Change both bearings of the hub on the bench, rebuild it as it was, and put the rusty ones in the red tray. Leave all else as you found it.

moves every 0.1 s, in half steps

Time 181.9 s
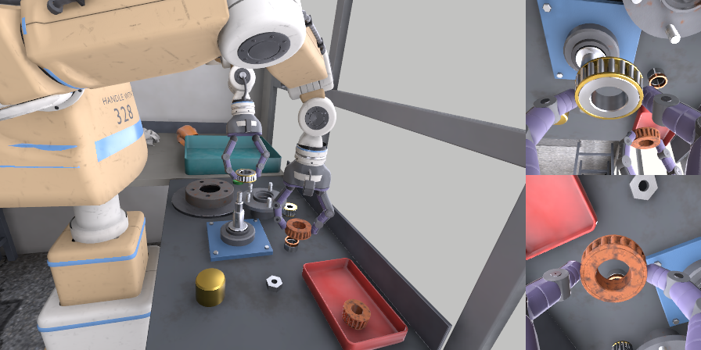C522 R528580370499600500402499520048t500467645i500532646e496487331 L494566408514594468592500540047t500529645i500465646e461491480

R580546445499532498500 L480490410498488501500
R577542448499530496500 L484494432500490500500
R571540452499528496500 L488496453500494500500
R556532463499520498500 L494496479
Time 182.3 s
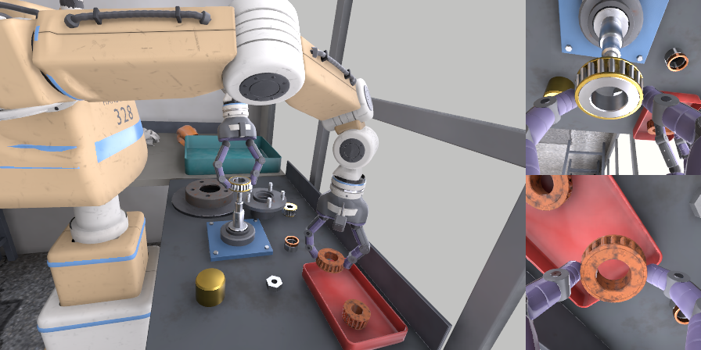C522 R544590359499600500408499540048t500467645i500532646e498497334 L492566394515594470589500545047t500529645i500465646e462491466

R537520477499514498500e500552537 L494496493
R516508491499508498500
hold
hold
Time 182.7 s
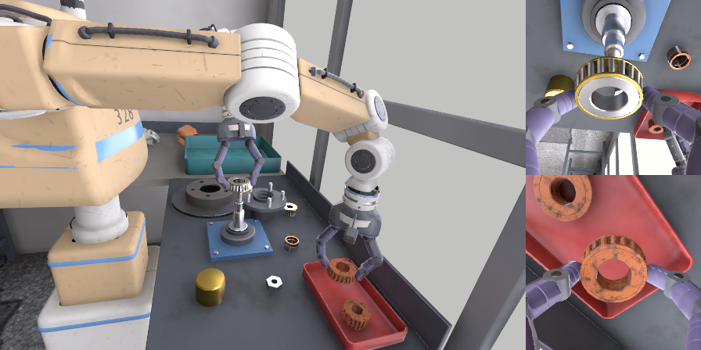C522 R547592357499600500410499544048t500467645i500532646e498504338 L492566394515594469589500545047t500529645i500465646e462491465

hold
hold
hold
R492494502 L498498507
hold
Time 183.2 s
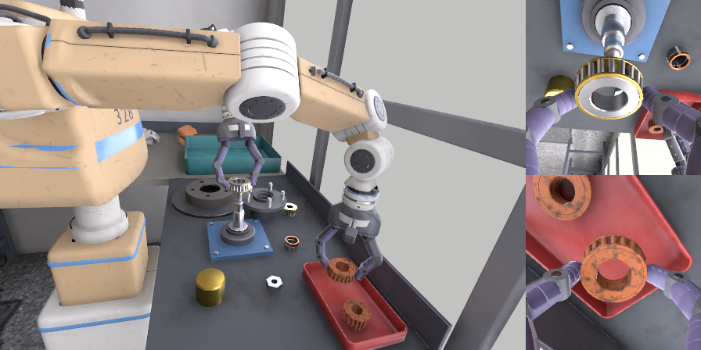C522 R547592357500600500410500544048t500467645i500532646e498504338 L492566395515594469589500545047t500529645i500465646e463491466

R492494502
hold
hold
R494506500 L499512502
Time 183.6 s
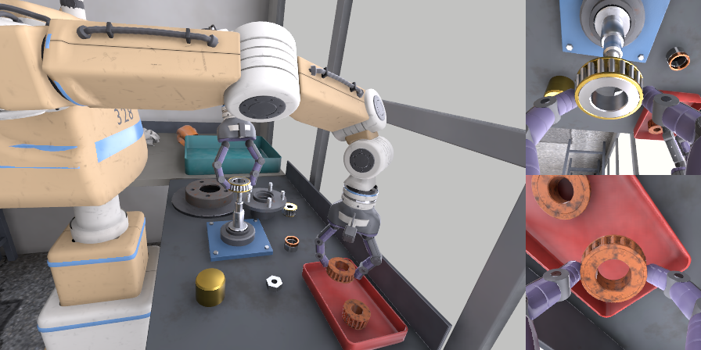C522 R547592358500600500410500544048t500467645i500532646e498504338 L492566395515594469589500545047t500529645i500465646e463491466

R494520500 L501530502
R494532500 L501544502500498500500
R496536499 L500550500
R494532500 L498554501
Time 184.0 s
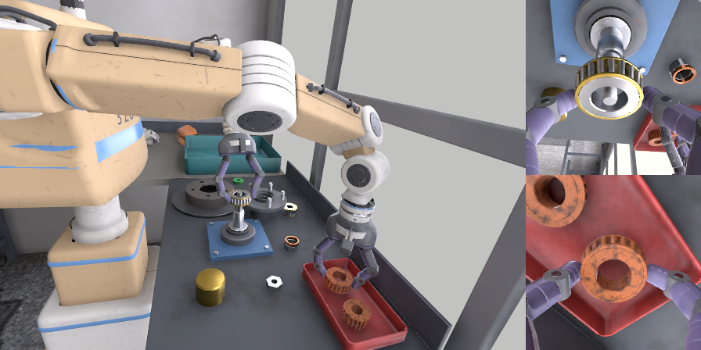C522 R547600357499600500410500544048t500467645i500532646e498508339 L493576395515594470589500546047t500529645i500465646e464497465

R494524500 L496554501
R494512500 L494552502
L496550501
L496542501
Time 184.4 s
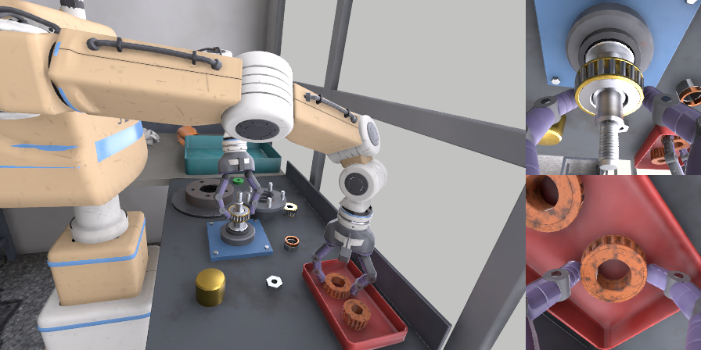C522 R547603358500600500410500544048t500467645i500532646e498511340 L492587395515594470589500546047t500529645i500466646e464505465

R494496500 L498532499
L498522499499500498500
L498520499
L498512499
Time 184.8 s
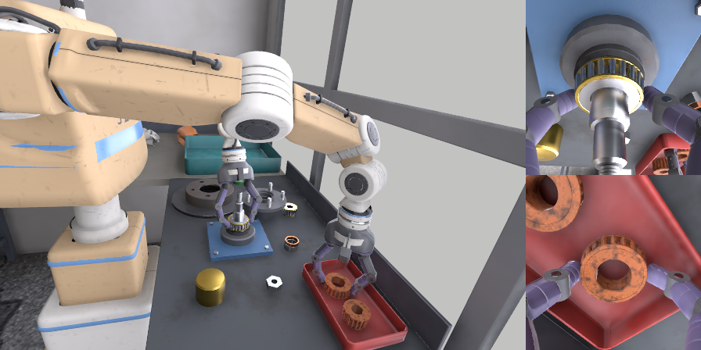C522 R547603358500600500410500544048t500467645i500532646e498511340 L492593395516594470589500546047t500529645i500466646e464509465

hold
L498500499
hold
Rt500526492i500463486 Lt500475492i500537488
Rt500509498i500487497 Lt500491498i500513498
Rt500499500i500501500 Lt500501500i500499500
Rt500497500i500503500 Lt500503500i500497500
R496492499t500495500i500504500 L498496499t500505500i500496500
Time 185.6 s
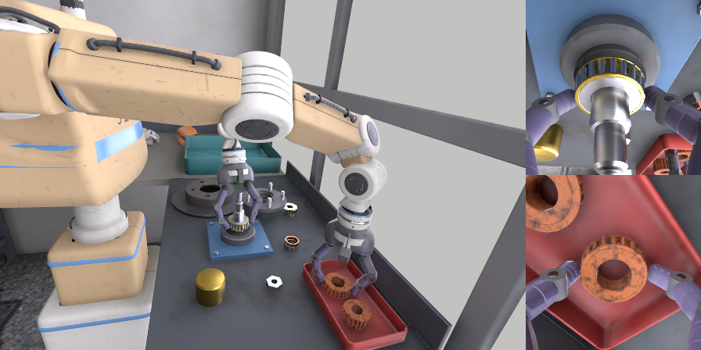C522 R547603358500600500410500544054t500465645i500535646e498511340 L492593395516594469589500546052t500532645i500463646e464509464

R494480500t500489500i500510500 L498480501t500514500i500489500
R492466502i500510500 L498458501t500514500i500491500
R490454507t500494500i500507500 L499432502t500509500i500495500
R485452513500498500500i500502500 L497412503e498442507
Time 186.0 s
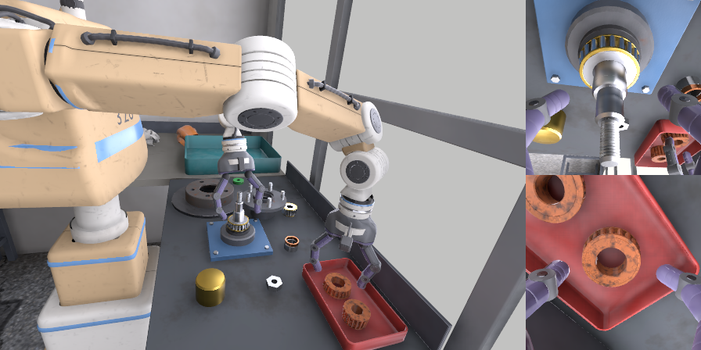C522 R547596358500600500410500544073t500455645i500544646e498507338 L493583395516594469589500546074t500545646i500455646e464505465

R482466518500484500500 L494398508i500501501e493432506
R478482523500468500500 L490400517502502501500e489430514
R469496538500450500500 L483432549510508505500
R461494553500440500500 L476466582517512508500
